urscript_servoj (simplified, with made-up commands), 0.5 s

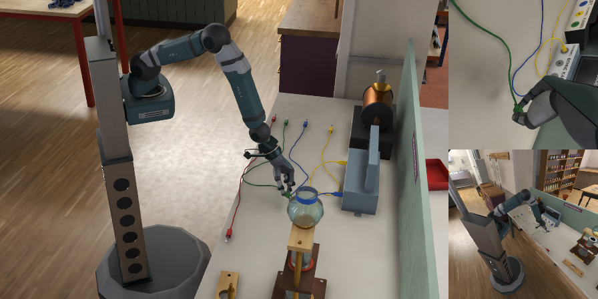R joints 45 56 102 -15 -83, 453 -444 855, -13 -72 -69, 87 25 -43, 5, tips 15 32 124, 16 58 125, 7 45 63. Torso joints 732. Base. Camera -157 -1756 1970, 24 81 -54, 96 -29 -2
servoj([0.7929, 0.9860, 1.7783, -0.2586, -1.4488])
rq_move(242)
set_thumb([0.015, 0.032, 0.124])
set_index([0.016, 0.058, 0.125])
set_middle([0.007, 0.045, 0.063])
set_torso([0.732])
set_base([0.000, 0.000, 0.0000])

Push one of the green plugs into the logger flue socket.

servoj([0.6384, 1.0496, 1.6309, -0.0934, -1.6723])
rq_move(255)
set_thumb([0.016, 0.045, 0.120])
set_index([0.018, 0.046, 0.121])
set_base([0.000, 0.000, -0.0004])
